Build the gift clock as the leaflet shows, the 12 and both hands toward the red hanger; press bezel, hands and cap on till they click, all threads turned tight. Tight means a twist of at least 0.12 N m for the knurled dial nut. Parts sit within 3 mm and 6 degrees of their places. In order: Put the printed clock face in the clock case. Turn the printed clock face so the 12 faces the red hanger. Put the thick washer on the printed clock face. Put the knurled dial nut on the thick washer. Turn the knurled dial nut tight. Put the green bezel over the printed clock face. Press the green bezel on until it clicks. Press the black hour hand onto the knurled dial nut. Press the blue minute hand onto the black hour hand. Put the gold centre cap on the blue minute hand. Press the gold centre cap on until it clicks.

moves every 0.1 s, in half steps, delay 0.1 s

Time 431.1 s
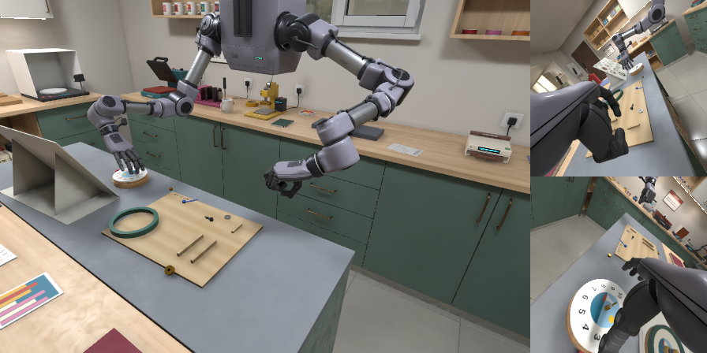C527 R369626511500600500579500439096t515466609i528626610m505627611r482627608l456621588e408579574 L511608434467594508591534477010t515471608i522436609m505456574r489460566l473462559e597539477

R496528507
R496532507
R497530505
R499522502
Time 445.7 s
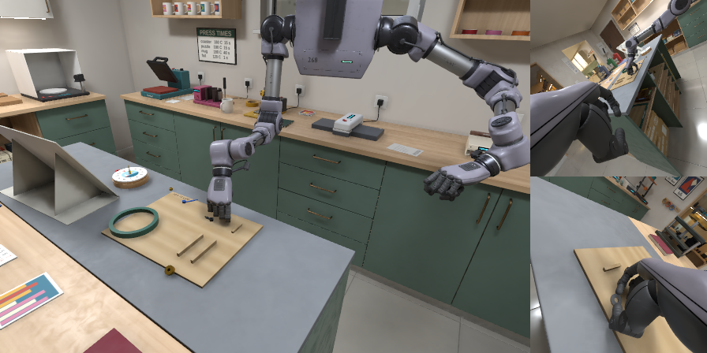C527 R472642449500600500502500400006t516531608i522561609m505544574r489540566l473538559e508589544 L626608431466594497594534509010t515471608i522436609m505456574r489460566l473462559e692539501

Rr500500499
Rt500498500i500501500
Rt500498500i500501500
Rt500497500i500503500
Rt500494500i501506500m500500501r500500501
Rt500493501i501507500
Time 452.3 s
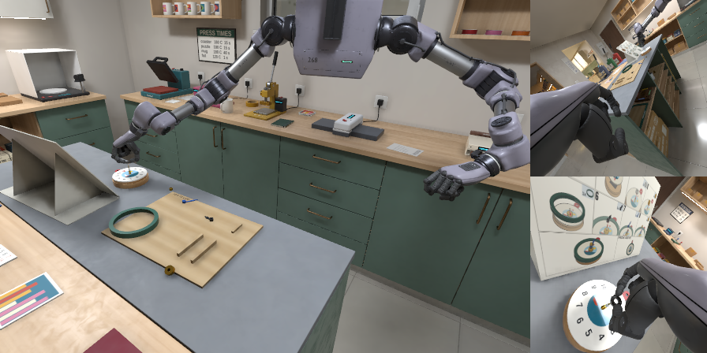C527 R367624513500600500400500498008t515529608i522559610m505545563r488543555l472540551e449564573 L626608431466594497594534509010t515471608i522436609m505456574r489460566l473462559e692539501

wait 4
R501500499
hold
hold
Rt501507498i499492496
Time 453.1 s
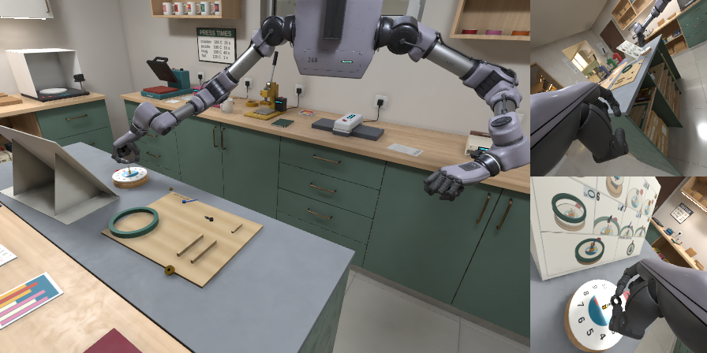C527 R368624513500600500400500498008t515529608i522559610m505545563r488543555l472540551e450564573 L626608431466594497594534510010t515471608i522436609m505456574r489460566l473462559e692539501

hold
R500510500496500501500
R501522499491500502500
R503528500493502504500
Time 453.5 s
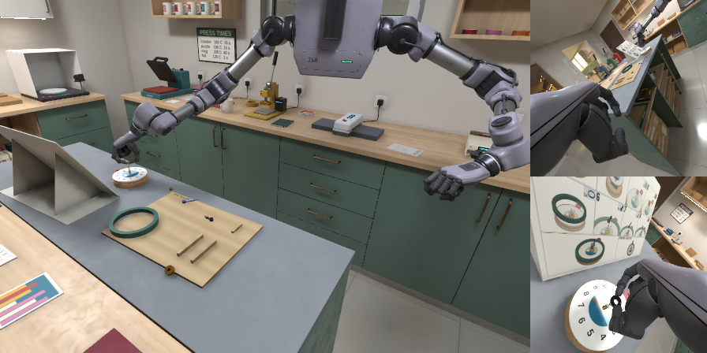C527 R368624513500600499400499498008t515529609i522558610m505545563r488543555l472540551e450564573 L625608431466594497594534510010t515471608i522436609m505456574r489460566l473462559e692539501

R503526500
R501522499
R500516500
R503514500
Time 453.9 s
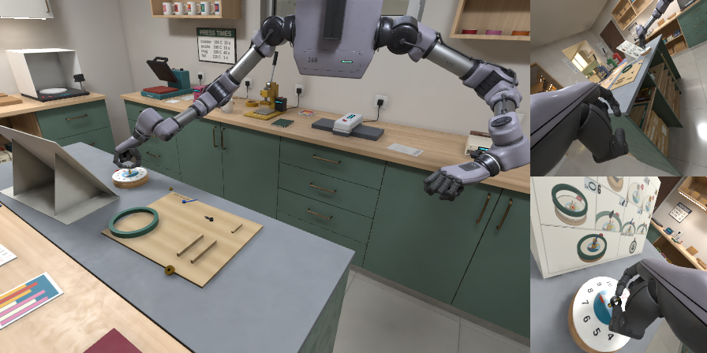C527 R368629513498600496400498498008t515528609i522558609m505545563r488543555l472540551e452567572 L625608431466594497594534509010t515471608i522436609m505456574r489460566l473462559e692539501

hold
hold
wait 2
R500502500
R497502500
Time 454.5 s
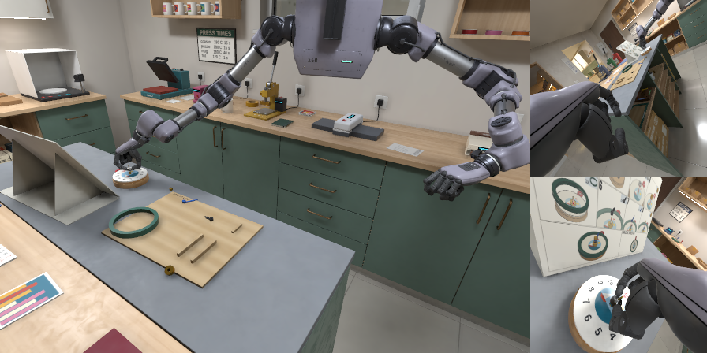C527 R368631513498600496400498498008t515529609i522558610m505545563r488543555l472540551e453567571 L625608431466594497594534510010t515471608i522436609m505456574r489460566l473462559e692539501

R497504500
R500508500
R500508500
R500508500
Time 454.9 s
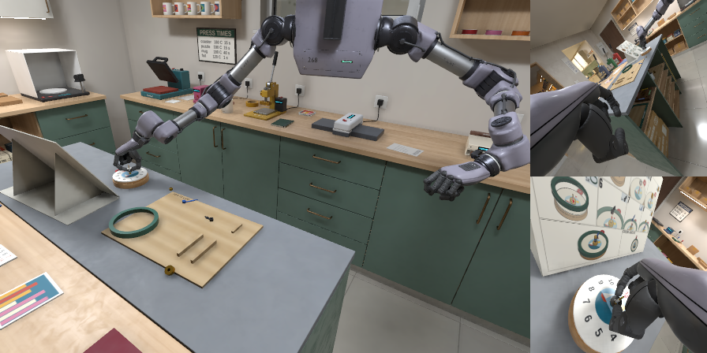C527 R367632513498600496400498499008t515529609i522558610m505545563r488543555l472540551e453568570 L625608431466594497594534510010t515471608i522436609m505456574r489460566l473462559e692539501

R501508499
R501508499
R501508499
R501508499
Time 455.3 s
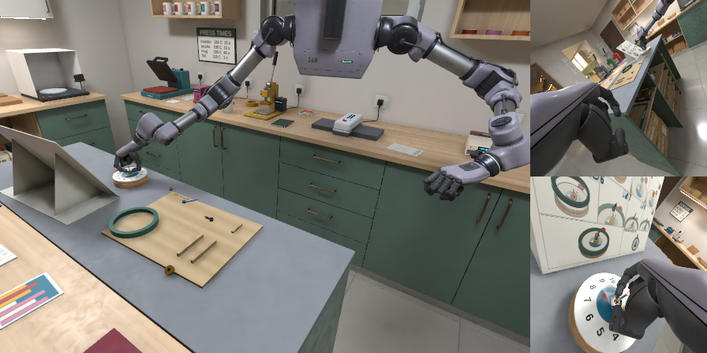C527 R367634513498600496400498498008t515529609i522558610m505545563r488543555l472540551e453568569 L625608431466594497594534509010t515471608i522436609m505456574r489460566l473462559e692539501

R500506500
R500504500
hold
hold
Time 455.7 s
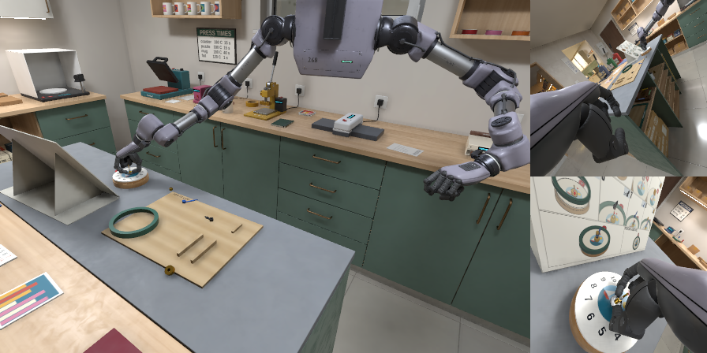C527 R367635513498600496400498498008t515529609i522558610m505545563r488543555l472540551e454569568 L626608431466594497594534510010t515471608i522436609m505456574r489460566l473462559e692539501

hold
Rt501504499i500496498
Rt499500500i500499500
Rt500499500i500501500
hold
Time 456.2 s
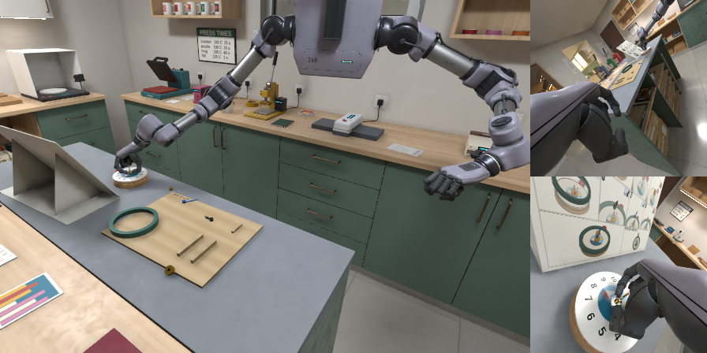C527 R367635513498600496400498498008t514529609i522558610m505545563r488543555l472540551e454569568 L626608431466594497594534510010t515471608i522436609m505456574r489460566l473462559e692539501

Rt500498500i500502500
Rt501497500i501506500m500499504r500499503l500499503
Rt501494500i501509500m500500506r500499505l501498505
Rt501496500m500500506r500499505l501498506
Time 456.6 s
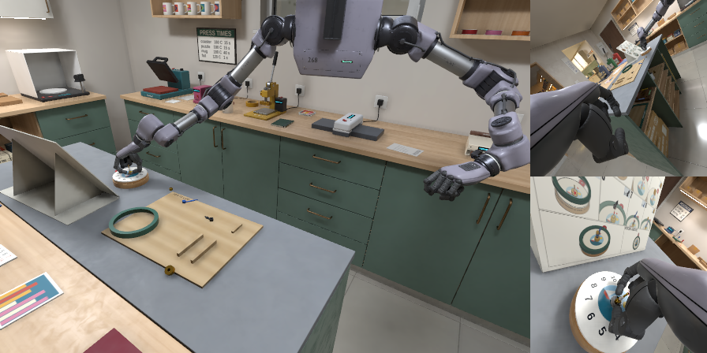C527 R367635513498600496400498498012t515526609i522562610m505545565r488542557l472540553e454569568 L626608431466594497594534510010t515471608i522436609m505456574r489460566l473462559e692539501

Rt500499500m500500506r500499505l500499505
Rt500502500m500499505r500499505l500499503
R500494500r500499505
R501486499t500501499m500499502r500499503l500500501
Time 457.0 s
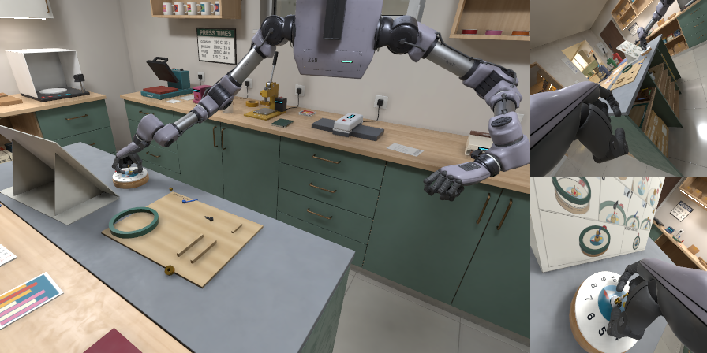C527 R367635513498600496400498498017t515524609i523568610m505544572r489541563l473538558e454569568 L626608431466594497594534510010t515471608i522436609m505456574r489460566l473462559e692539501

R500474500l500500501
R500464500
R503456500500496500500
R509450498499492499500
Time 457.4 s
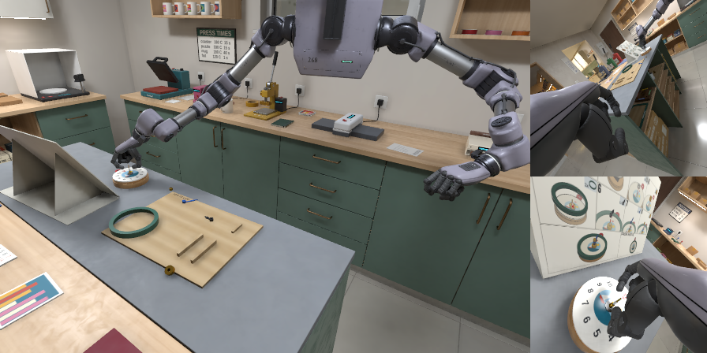C527 R368628512498600496400497498015t515525608i523568610m505544574r489540566l473538560e452567571 L626608431466594497594534510010t515471608i522436609m505456574r489460566l473462559e692539501

R525456489497478497500
R553470475495456497500
R577486464490438495500
R587496460489430491500
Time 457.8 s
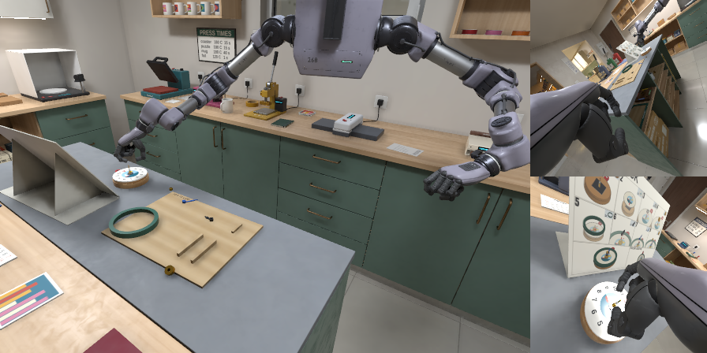C527 R376620509500600493403498474015t515525608i523568610m505544574r489540566l473538560e448559583 L625608431466594497594534509010t515471608i522436609m505456574r489460566l473462559e692539500

R592498456491424490500
R591498455491426490500
R591498455491426487500
R588498454494426487500
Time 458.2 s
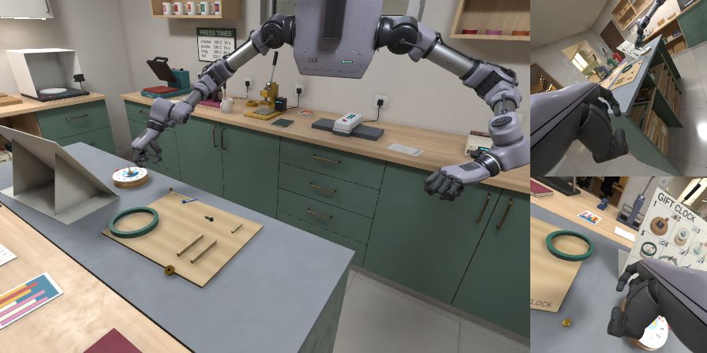C527 R394620500510599490427501431015t515525608i523568610m505544574r489540566l473538560e446551591 L626608431466594497594534510010t515471608i522436609m505456574r489460566l473462559e692539501

R588496452495424486500
R592498450498424486500
R592498450498424486500
R592496450501424486500
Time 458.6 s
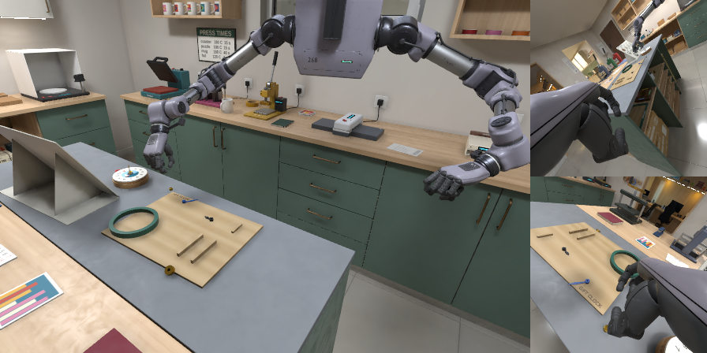C527 R414620490524597497475503403015t515525608i523568610m505544574r489540566l473538560e445554585 L625608431466594497594534509010t515471608i522436609m505456574r489460566l473462559e692539501

R589496450502426487500
R587498450504430486500
R575498458506440489500
R560496465505452493500
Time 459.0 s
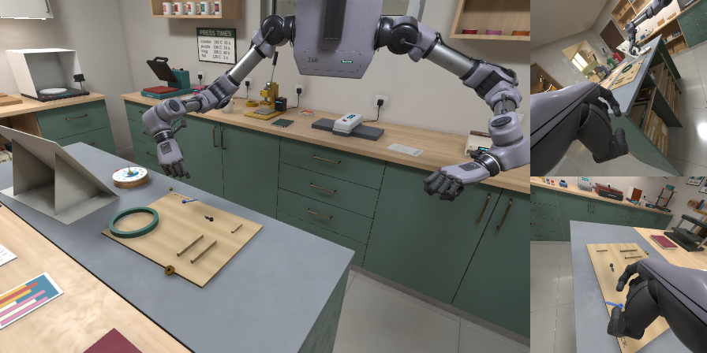C527 R436619479530594516535505406015t515525608i523568610m505544574r489540566l473538560e452567565 L626608431466594497594534510010t515471608i522436609m505456574r489460566l473462559e692539501

R540498478503470495500
R518500490503486497500
hold
R500500500500500500500
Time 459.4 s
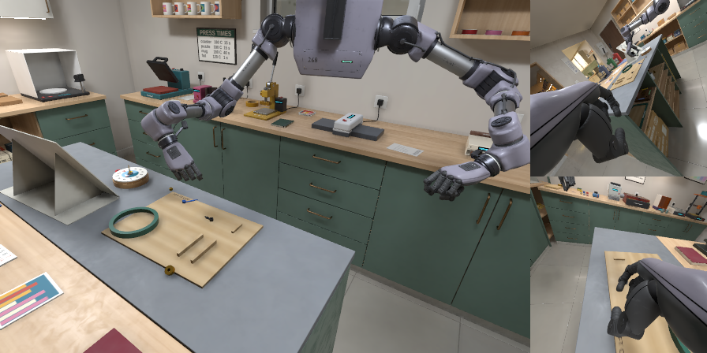C527 R443619476529593524552505415015t515525608i523568610m505544574r489540566l473538560e457571552 L626608431466594497594534510010t515471608i522436609m505456574r489460566l473462559e692539501

R500500500
hold
B503499503
B511494510
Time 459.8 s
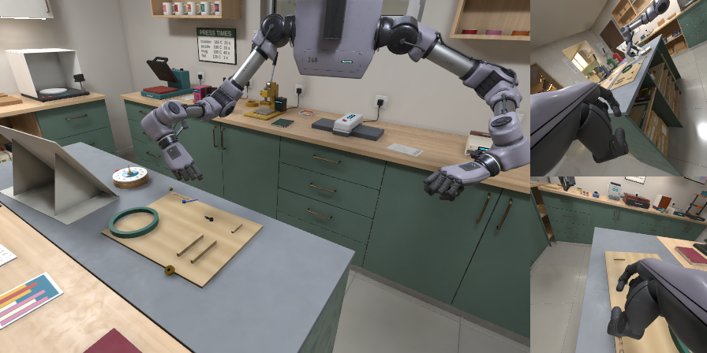C527 R443619476529593523552505415015t515525608i523568610m505544574r489540566l473538560e457572551 L626608431466594497594534510010t515471608i522436609m505456574r489460566l473462559e692539501

B522488521
B534482532
B544478541
B551475548
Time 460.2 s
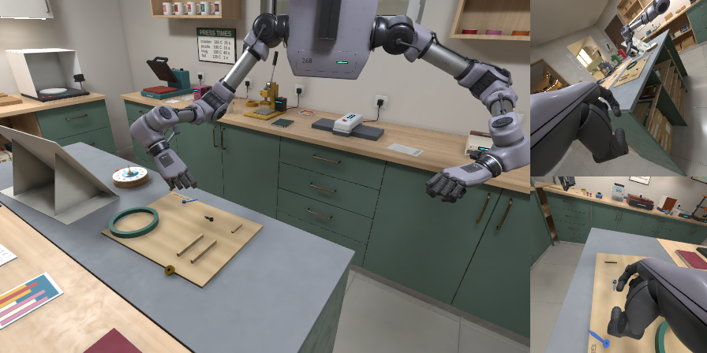C527 R440619458527593526558505419015t515525608i523568610m505544574r489540566l473538560e450572538 L625608427467594494593534517010t515471608i522436609m505456574r489460566l473462559e687539501

B554473552
B554473552
B553474550
B549476546
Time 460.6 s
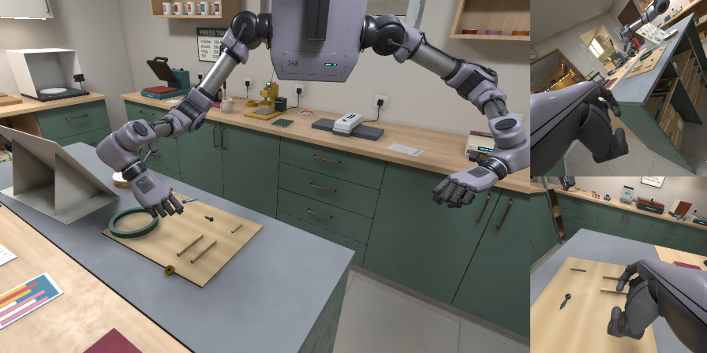C527 R438619425523593529569505428015t515525608i523568610m505544574r489540566l473538560e436572501 L626608419468594490589534529010t515471608i522436609m505456574r489460566l473462559e676539502

B543479541
B532484531
B522489521
B510495510
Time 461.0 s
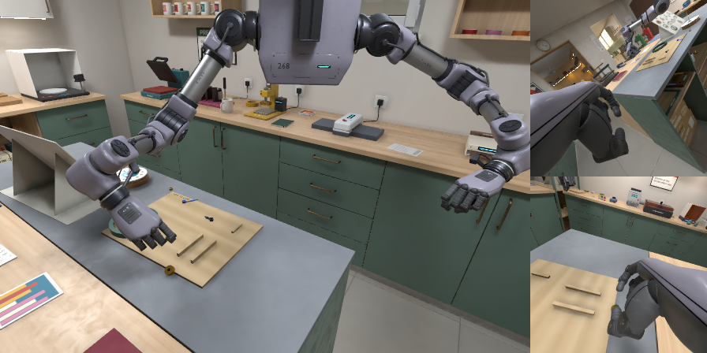C527 R440619392519593532578505438015t515525608i523568610m505544574r489540566l473538560e428572470 L627608412469594485585534541010t515471608i522436609m505456574r489460566l473462559e666539500

hold
hold
hold
hold
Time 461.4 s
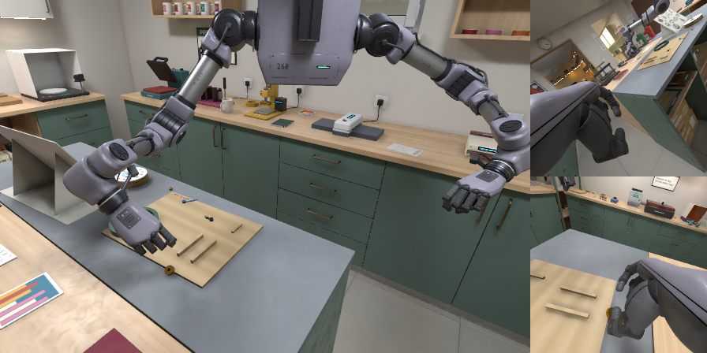C527 R441619390519593532579505438015t515525608i523568610m505544574r489540566l473538560e428572466 L628608412469594485584534542010t515471608i522436609m505456574r489460566l473462559e665539500

hold
R500520500t500499500
R497542499t500496500i500504499
R500560496
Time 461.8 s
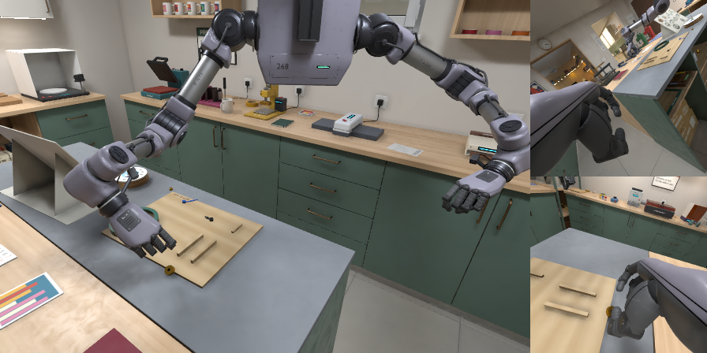C527 R441621390519593532579505438016t515525608i523568610m505544574r489540566l473538560e429572466 L627608412469594485584534542010t515471608i522436609m505456574r489460566l473462559e665539500

R503566492i500503500
R508554493
R508538493
R507520495
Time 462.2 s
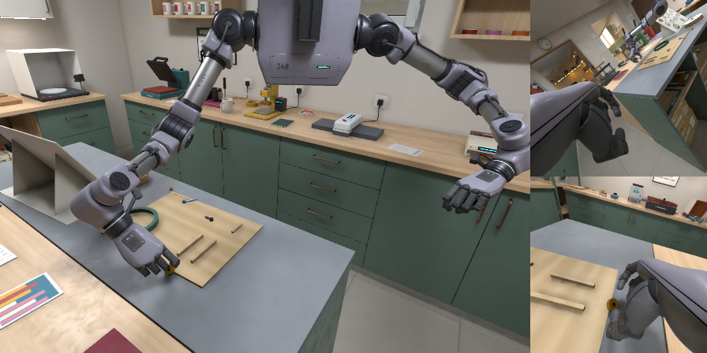C527 R442634388519593532579505438021t515521608i523572610m505544574r489540566l473538560e435574461 L627608412470594485584534542010t515471608i522436609m505456574r489460566l473462559e665539500

hold
R500500500
hold
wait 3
R500480500
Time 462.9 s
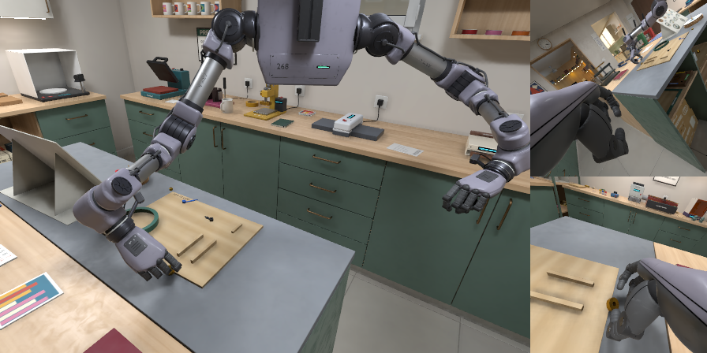C527 R442636388519593532579505438021t515521608i523571610m505544574r489540566l473538560e436574460 L627608412470594485584534542010t515471608i522436609m505456574r489460566l473462559e665539500

R501456502
R494436511500498496500
R489430528503496490500
R478446555505490481500
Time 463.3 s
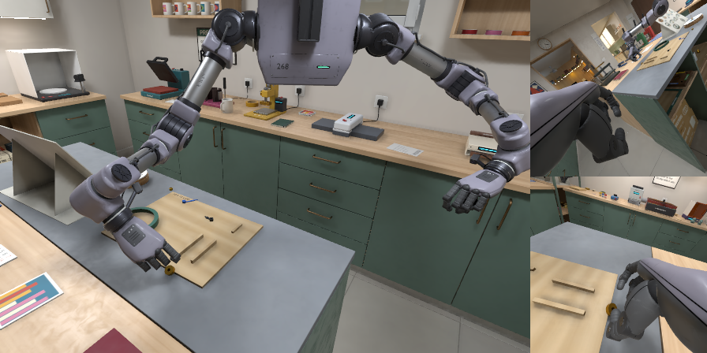C527 R442627389520593532579504439021t515521608i523571610m505544574r489540566l473538560e432573463 L628608412470594485584534542010t515471608i522436609m505456574r489460566l473462559e665539500

R473470579510484470500
R472488577511484472500
R477494562508486477500
R488498535505492485500
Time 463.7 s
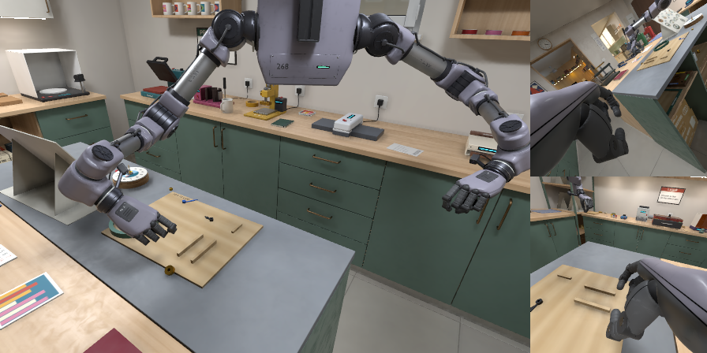C527 R438619402530588538584495446021t515521608i523571610m505544574r489540566l473538560e420568472 L627608412469594485584534542010t515471608i522436609m505456574r489460566l473462559e665539500

hold
R501500502
hold
B500500501
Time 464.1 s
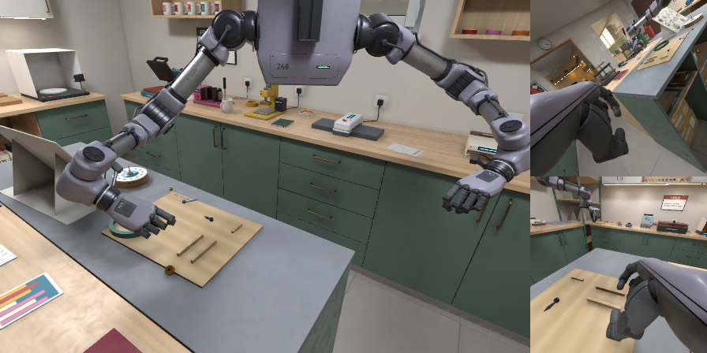C527 R436619408535584542586489450021t515521608i523571610m505544574r489540566l473538560e418566474 L627608411470594485584534542010t515471608i522436609m505456574r489460566l473462559e665539500

B501494511
B503484528
B506475543
B507471550
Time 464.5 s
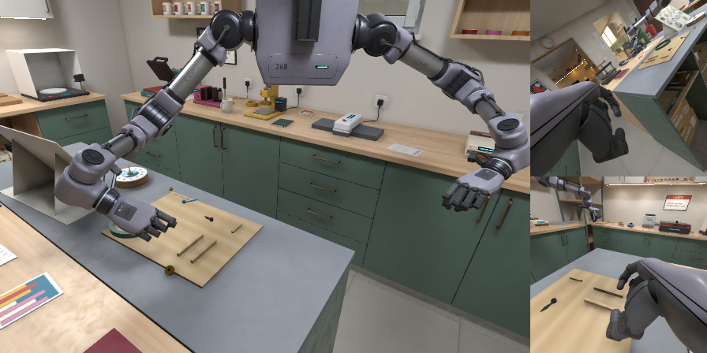C527 R437619404533584543588489453021t515521608i523571610m505544574r489540566l473538560e416566469 L628608415470594484583534545010t515471608i522436609m505456574r489460566l473462559e662539505

B507474545
B505482533
hold
hold
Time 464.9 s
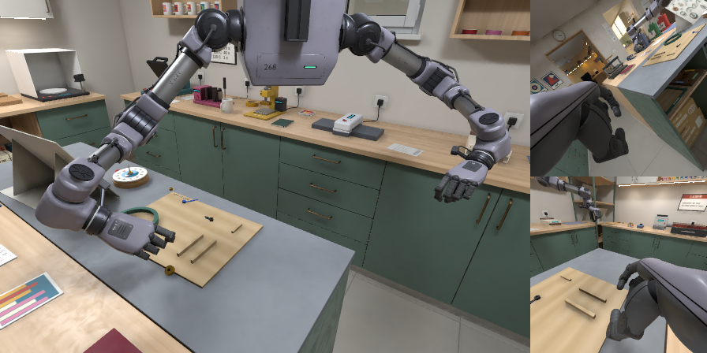C527 R440619390528584547593490464021t515521608i523571610m505544574r489540566l473538560e411566451 L628608424472594480576534555010t515471608i522436609m505456574r489460566l473462559e650539519

hold
hold
hold
R500504500
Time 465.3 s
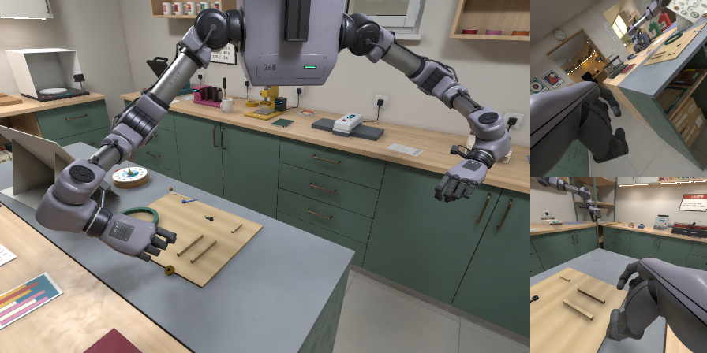C527 R440619389527584547593490465021t515521608i523571610m505544574r489540566l473538560e411566450 L628608425472594480576534555010t515471608i522436609m505456574r489460566l473462559e650539519

R500520500
R500540500
R504558499
R510566498
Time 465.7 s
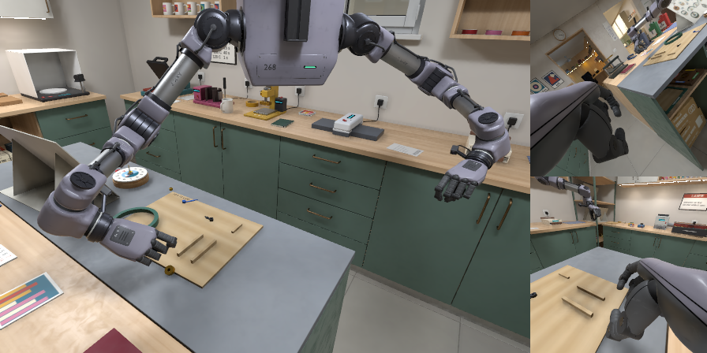C527 R440623389527584548593489465021t515521608i523571610m505544574r489540566l473538560e414568449 L628608425473594480576534555010t515471608i522436609m505456574r489460566l473462559e650539519

R516554499
R516536499
R508518500
R504506499
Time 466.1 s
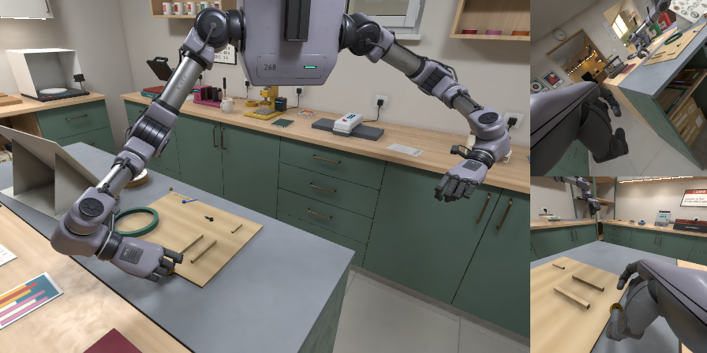C527 R443634389528583548593489465021t515521608i523571610m505544574r489540566l473538560e422572446 L628608425473594480576534555010t515471608i522436609m505456574r489460566l473462559e650539519

hold
hold
hold
hold
hold
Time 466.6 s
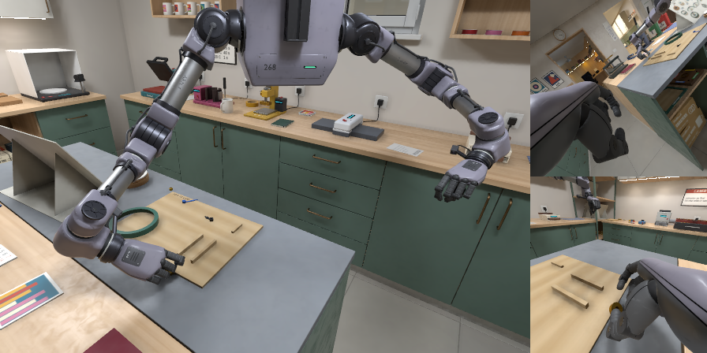C527 R444636389527584547593490465021t515521608i523571610m505544574r489540566l473538560e422572446 L628608425472594480576534555010t515471608i522436609m505456574r489460566l473462559e650539519

R500512500496490493500
R500526500493480487500
R502528498494484489500
R502524500497492496500
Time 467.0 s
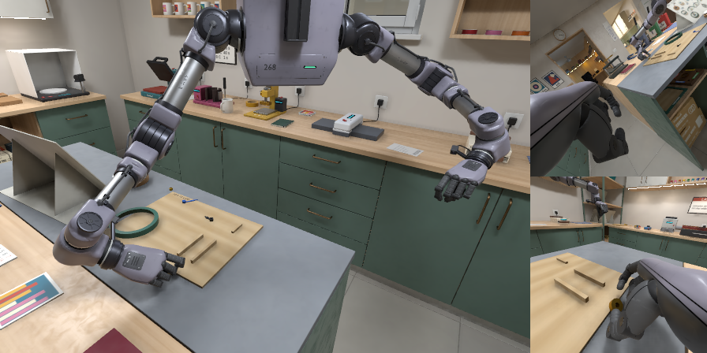C527 R444639389528584547595484472021t515521608i523571610m505544574r489540566l473538560e426571441 L628608425473594480576534555010t515471608i522436609m505456574r489460566l473462559e650539519

R500516502500496500500
R500510500
hold
hold
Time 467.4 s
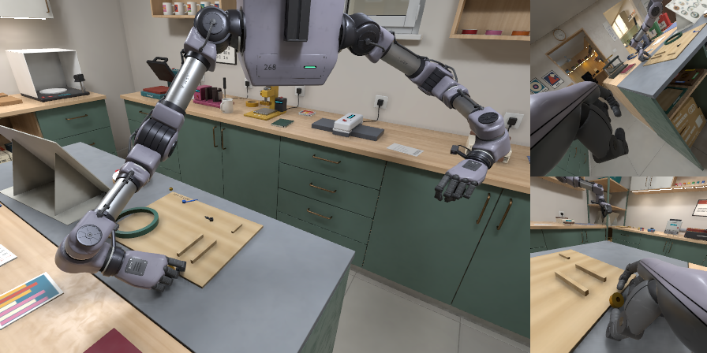C527 R444642389528583548595482476021t516522608i523571610m505544574r489540566l473538560e430570435 L628608425473594480576534555010t515471608i522436609m505456574r489460566l473462559e650539519

hold
Rt500501501i500498500
Rt500505501i500495500
Rt499508501i499491500
Rt500509500i500495500
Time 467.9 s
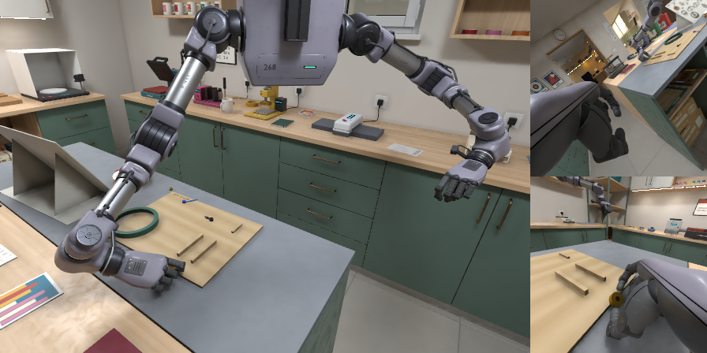C527 R443642389528584547595482476017t516524609i523568610m505544574r489540566l473538560e430570435 L628608425472594480576534555010t515471608i522436609m505456574r489460566l473462559e650539519

Ri500495500
Rt500499498i500496498
Rt500505496i499489494m500500497r500500497l500500498
Rt501507495i499488493
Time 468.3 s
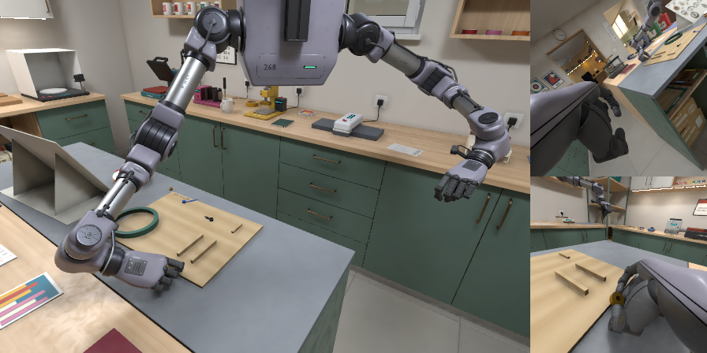C527 R444642389528584547595482476010t516529609i522564610m505544574r489540566l473538560e430570435 L628608425472594480576534555010t515471608i522436609m505456574r489460566l473462559e650539519

Rt501510496i499489495m500500497r500500497l500500497
Rt502511497i499490496m500500497r500500497
Rt502510497m500500497l500500498
R500494500t502509497i499491496m500500497r500500497l500500498
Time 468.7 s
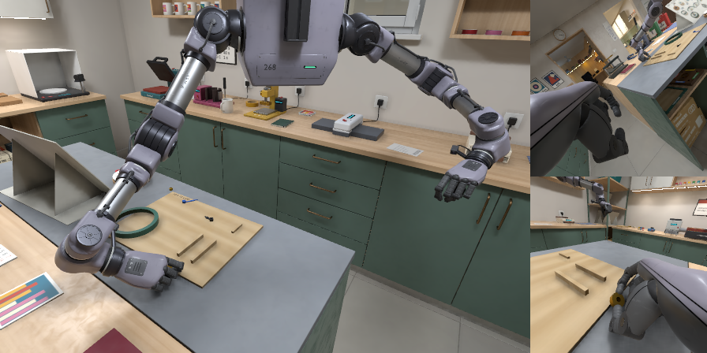C527 R444643389528583548595482476009t515528607i522561609m505544570r489540562l473538557e430570435 L628608425472594480576534555010t515471608i522436609m505456574r489460566l473462559e650539519

R500486500t502508498i499492497m500500497r500501497l500500498
R500470500t502507498i500493497m500500497l500500498
R500450500498500500500t502506498i500494497m500500497r500501497l500501498
R501430506496498501500m500500497r500501498l500501498
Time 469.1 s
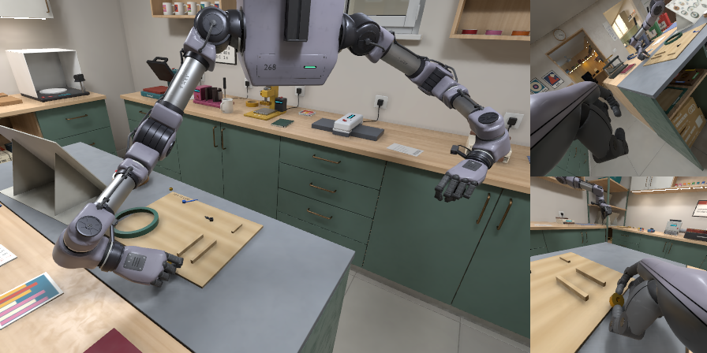C527 R444637389527584547595482476009t515528608i522561610m505544566r488541558l473538554e427571438 L628608425472594480576534555010t515471608i522436609m505456574r489460566l473462559e650539519

R503418514491494504500m500501498l500501498
R508430531476486511500m500501498r500501499l500501498
R516450550463478518500t502507497i500493496r500501499
R522474559456474517500t502508497i500492496l500501499
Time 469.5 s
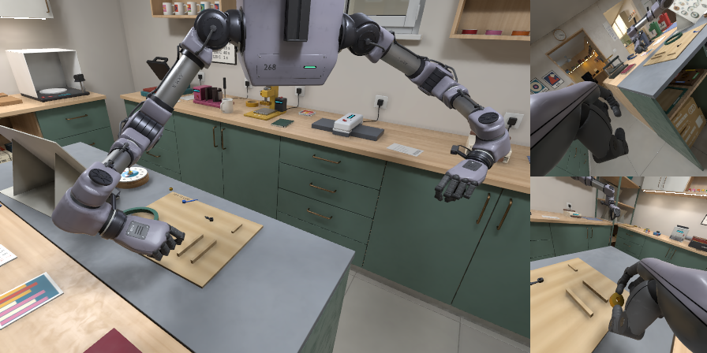C527 R445622393517591536598487486010t515528608i522561609m505545563r488542556l473539552e414570452 L628608425472594480576534555010t515471608i522436609m505456574r489460566l473462559e650539519

R519486557456474513500l500501499
R516494550461476510500
R512496538469480506500
R508498521482488502500t501506498i499494497
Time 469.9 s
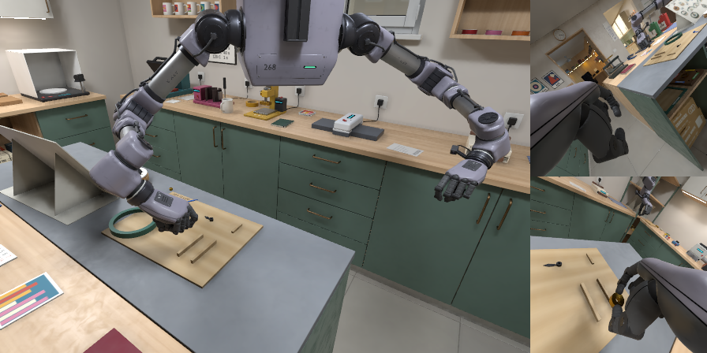C527 R448620404503600508600497508009t515528608i522561609m505545563r488543556l472540550e402563470 L628608425472594480576534555010t515471608i522436609m505456574r489460566l473462559e650539519

R501498506494496499500t501503499i500497498
Rm500500501r500500501l500500501
R500500500
Ri500495498
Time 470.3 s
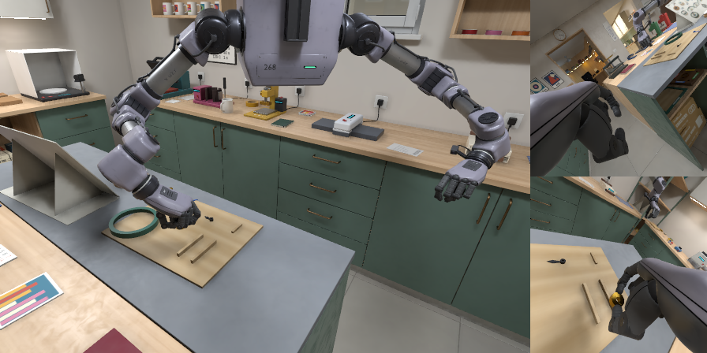C527 R449619405502600503599497512010t515528608i522561609m505545563r488543556l472540551e399560473 L628608425472594480576534555010t515471608i522436609m505456574r489460566l473462559e650539519

Rt501504499
hold
Rm500500499r500500499
hold
hold
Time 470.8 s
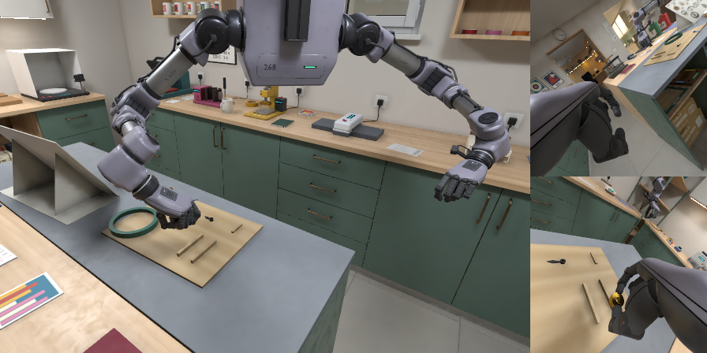C527 R449619405502600503599497512010t515528608i522561609m505545563r488543556l472540551e399561473 L628608425472594480576534555010t515471608i522436609m505456574r489460566l473462559e650539519

B498499498
B492496489
B481491475
B469486461
B460482450
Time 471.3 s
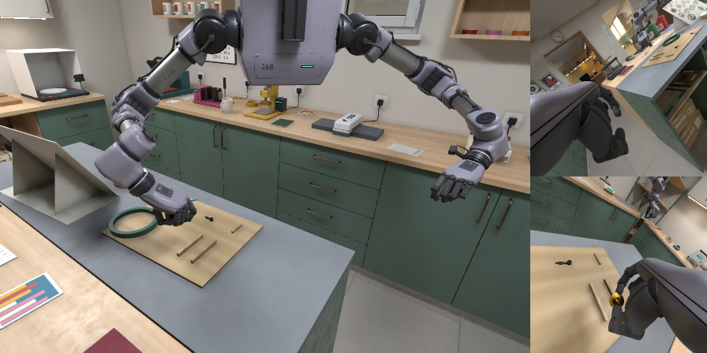C527 R445619408503600503600497509010t515528608i522561609m505545563r488543556l472540551e395561481 L625607424472594481577534554010t515471608i522436609m505456574r489460566l473462559e648539517

B452480440
B447478433
B444477429
B444477429
